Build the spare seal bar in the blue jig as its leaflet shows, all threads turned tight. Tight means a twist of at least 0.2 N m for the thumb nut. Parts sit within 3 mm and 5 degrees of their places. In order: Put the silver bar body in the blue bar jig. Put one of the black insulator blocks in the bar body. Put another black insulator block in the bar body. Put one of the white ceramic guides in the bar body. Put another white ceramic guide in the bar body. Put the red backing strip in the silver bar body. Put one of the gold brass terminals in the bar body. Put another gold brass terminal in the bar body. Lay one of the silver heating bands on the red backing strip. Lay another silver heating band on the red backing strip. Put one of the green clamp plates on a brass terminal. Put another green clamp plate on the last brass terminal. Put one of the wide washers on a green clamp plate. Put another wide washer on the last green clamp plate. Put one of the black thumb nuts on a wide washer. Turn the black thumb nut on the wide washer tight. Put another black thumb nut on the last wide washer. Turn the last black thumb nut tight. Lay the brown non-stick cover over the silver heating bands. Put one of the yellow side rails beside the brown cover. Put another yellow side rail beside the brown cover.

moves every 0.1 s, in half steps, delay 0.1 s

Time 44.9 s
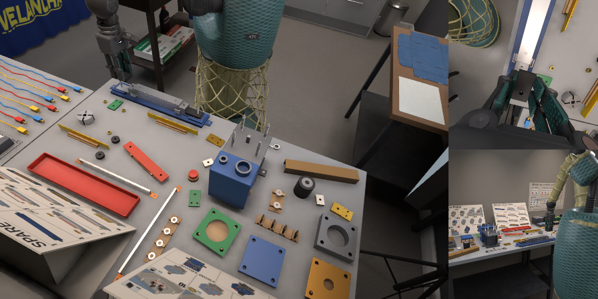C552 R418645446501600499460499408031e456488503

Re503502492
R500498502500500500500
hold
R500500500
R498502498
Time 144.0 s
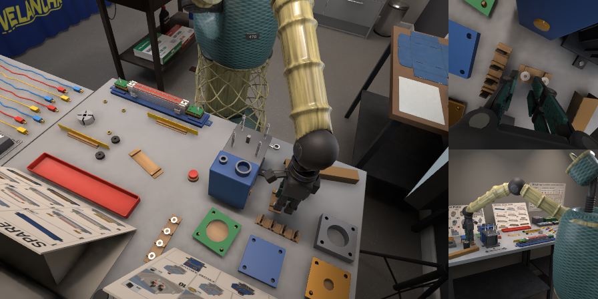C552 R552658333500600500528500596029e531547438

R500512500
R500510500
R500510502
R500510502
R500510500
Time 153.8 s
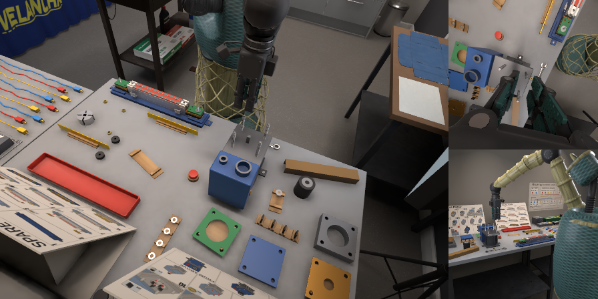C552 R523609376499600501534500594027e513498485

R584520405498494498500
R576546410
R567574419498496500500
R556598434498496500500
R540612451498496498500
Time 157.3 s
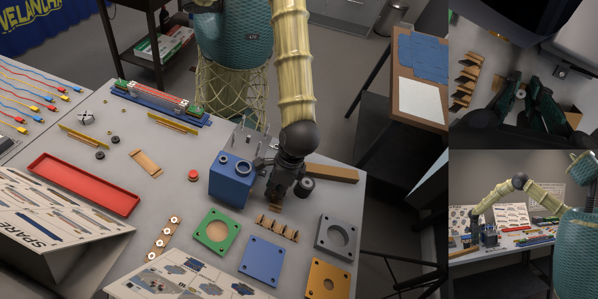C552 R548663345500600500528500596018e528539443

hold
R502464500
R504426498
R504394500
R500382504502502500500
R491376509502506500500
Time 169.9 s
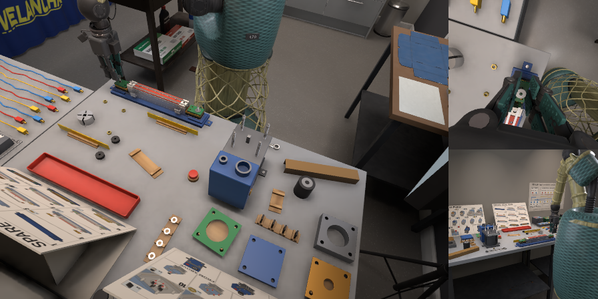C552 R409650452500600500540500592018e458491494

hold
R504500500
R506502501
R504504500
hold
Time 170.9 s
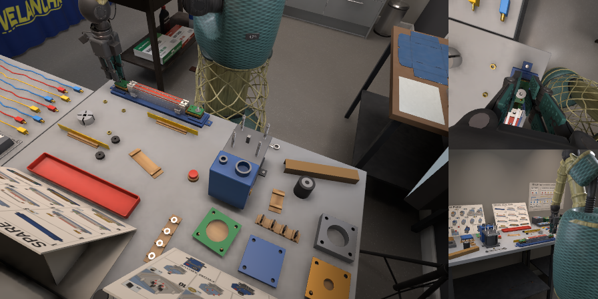C552 R409651452500600500540500592018e458491493

hold
R500500500
hold
hold
hold
hold
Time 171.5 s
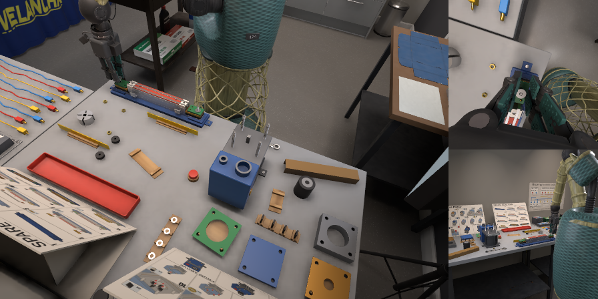C552 R409651452500600500539500592018e457491493

hold
R500494500
R500488500
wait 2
R500500500
hold
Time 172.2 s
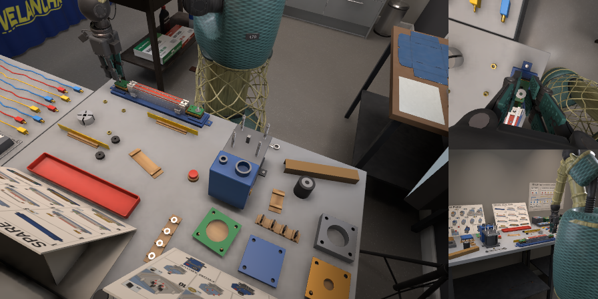C552 R409650452500600500540500592018e458491494

hold
R502500500
R502504500
hold
R502502502
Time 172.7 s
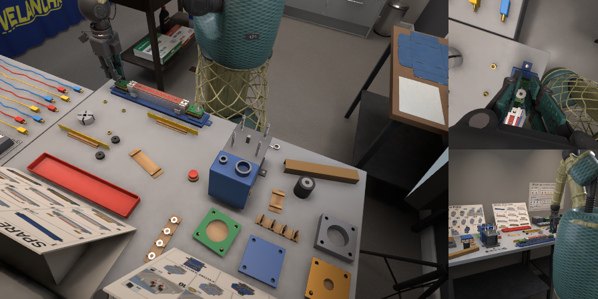C552 R409650452500600500540500592018e458491493

R502502502
R502504500
hold
R500502500
hold
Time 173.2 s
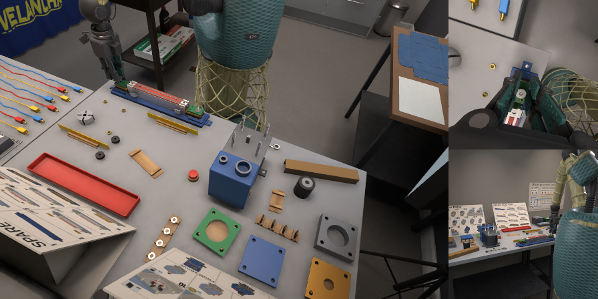C552 R409651452500600500540500592018e458491493

R500502500
R500504500
R502504500
R502504500
R500504500
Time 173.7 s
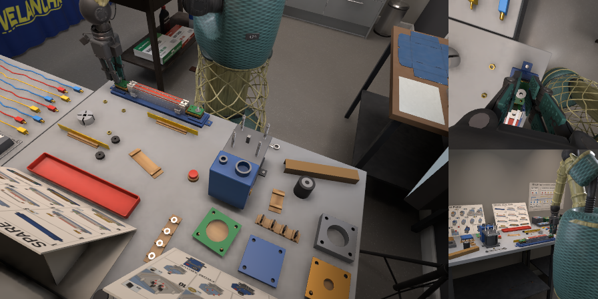C552 R409652452500600500540500592018e457492492

R500506500
R500506500
R500506500
R502506500
hold
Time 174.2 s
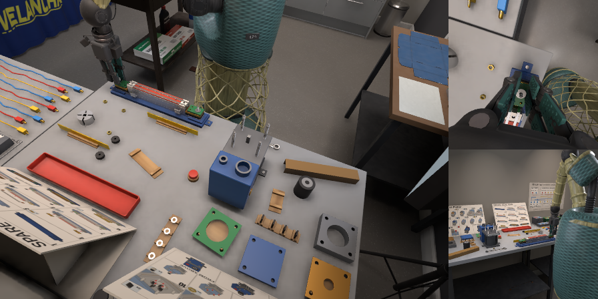C552 R409654452500600500540500592018e456492491

R500502500
hold
hold
hold
R500500500500500500510
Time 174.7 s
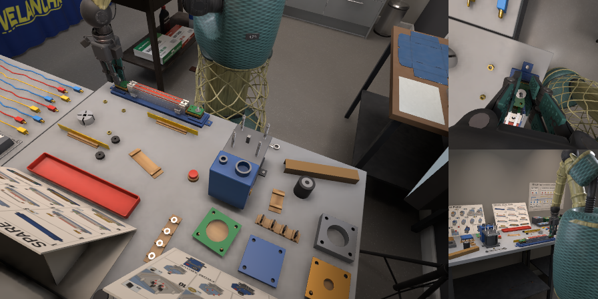C552 R409654452500600500540500592018e455492491

R500500500500500500508
hold
hold
R502496502
R502486502
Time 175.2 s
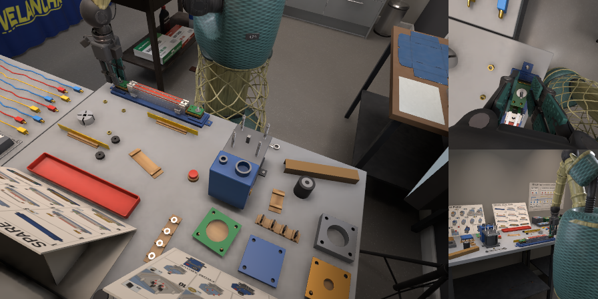C552 R409654452500600500540500592027e455492491

R503470484500494502504
R504454454500486500500
R507454420500472500500
R507468392500452500500
R508482376500434500500
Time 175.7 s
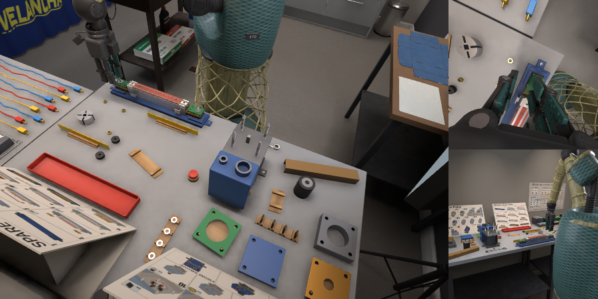C552 R410645439500600500524500597031e460491492

R509494372500422500500e444524469
R511502374500416500500
R511508374498412498500
R511514374498412498500
R509520374498414500500
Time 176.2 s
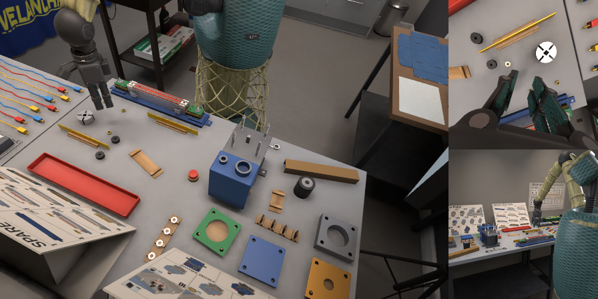C552 R413644405500600501450499587031e447498482

R508528376498422500500
R510536382498434500500
R508542402498452500500
R506546430498472500500
R505536460498486500500e479536466
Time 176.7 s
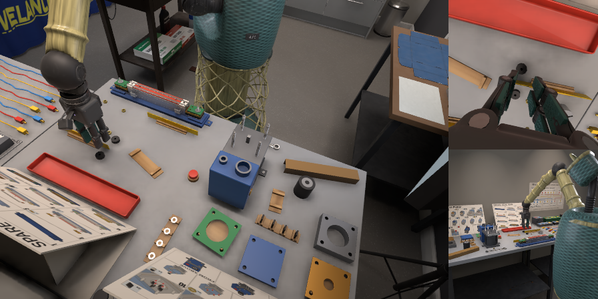C552 R415653374500600501410499543031e433515464

R501516484e485516489
R500502498e494502501
Re498500504
hold
R500510502
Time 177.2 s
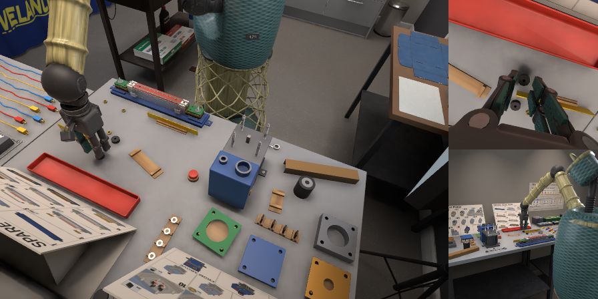C552 R415657371500600500408500540031e431520460

R500524502
R500534502
R500532500
R500522500
R500510502
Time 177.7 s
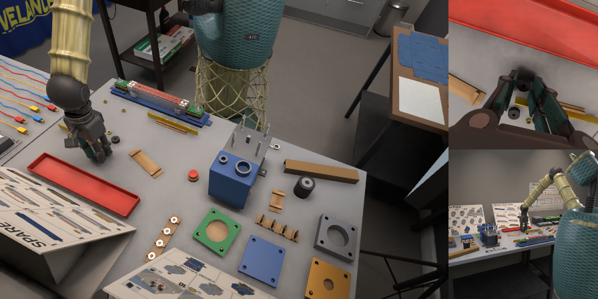C552 R415664371500600500408500540031e430523457

R502500502498500500500
hold
R500498500500500500469
hold
hold
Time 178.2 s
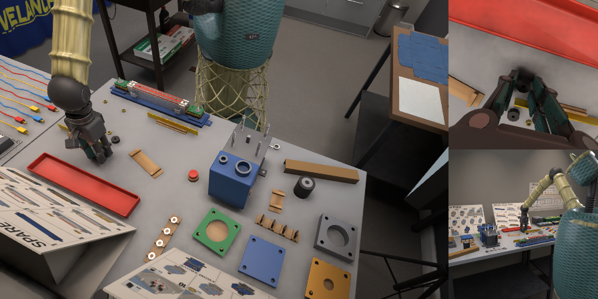C552 R415664371500600500408500540031e430523456

hold
hold
hold
hold
hold
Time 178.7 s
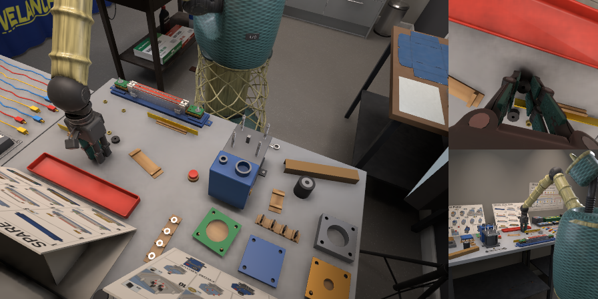C552 R415664371500600500408500540021e430523456

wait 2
R502478500
R504454502500498500500
R517432511500486500500
R536424525500468500500
R561428539500444500500
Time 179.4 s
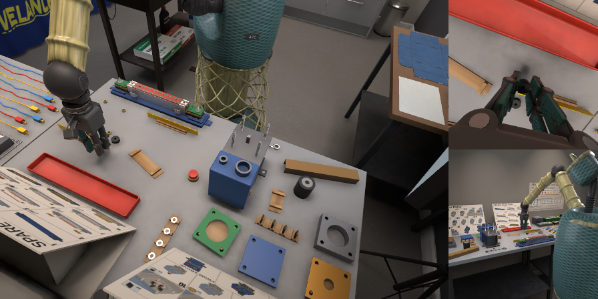C552 R417654373500600499405500533021e430519461

R580436551502422500500
R586450555502410500500
R586462555502408500500e461482561
R582474553502406498500
R578480551502404498500
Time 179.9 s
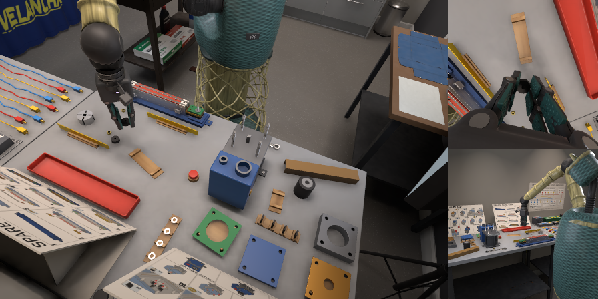C552 R439639386499600499409499458021e426508479

R578486551502404498500
R580488551502406500500
R580492551502406500500e454520516
R580496551502406498500e451526508
R584504553502406498500e460526499
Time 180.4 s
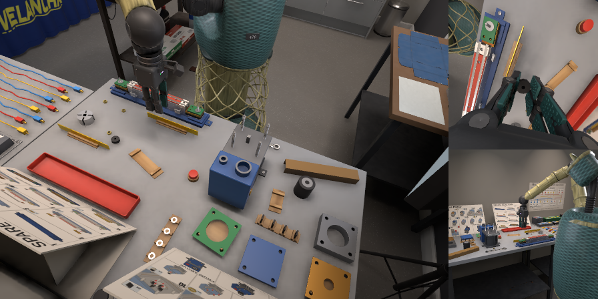C552 R460636400499600500477499403021e415510488

R590510556500408498500e471526490
R593522560500414498500e486524477
R587534558502424498500e499520464
R567542544502444498500e508518458
R544546528502466498500e511516463
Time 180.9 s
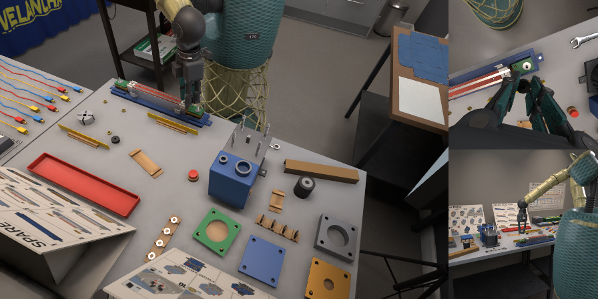C552 R483642415499600499554500416021e410515483

R523530514500486498500e506512476
R508510505e499506492
Re498500500
hold
hold
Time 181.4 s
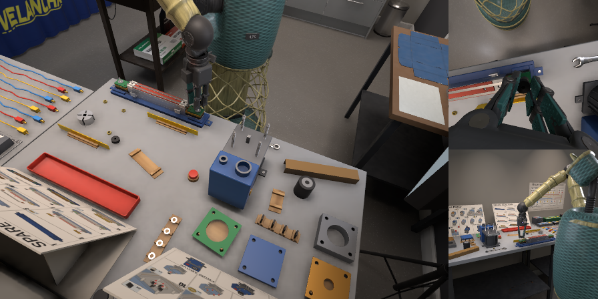C552 R487647418500600499562500422021e412518478

R502504498
R502506498
R502508498
R502506500
R502506502
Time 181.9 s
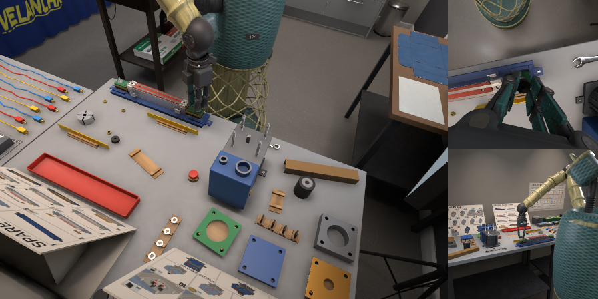C552 R487648417500600500562500421021e413518477

R500506502
R500508502
R500510500
R500512500
R500510500
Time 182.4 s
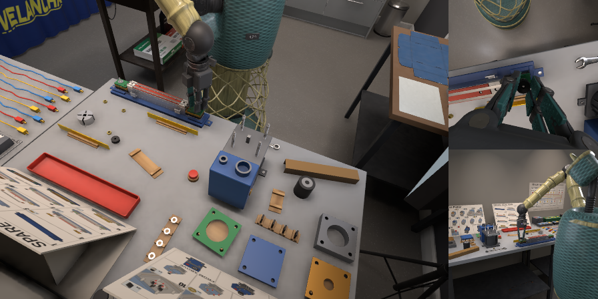C552 R487651417500600499562500422021e413518476

hold
R500502500
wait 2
R500502500500546500500
R500502500500594500500
R500502500500612502500e585442513
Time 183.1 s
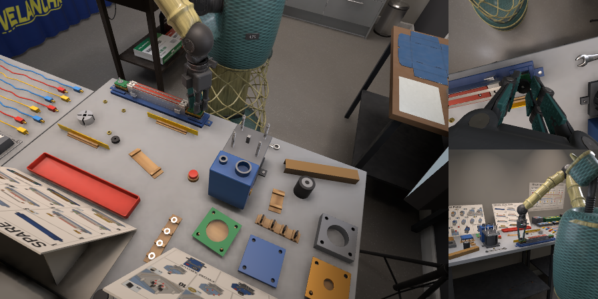C552 R487651417501600500551499414021e416516475

R500502500500614502500
R500502500500614502500
R500502500500614502500
R500502500502614502500
R500502500502614502500
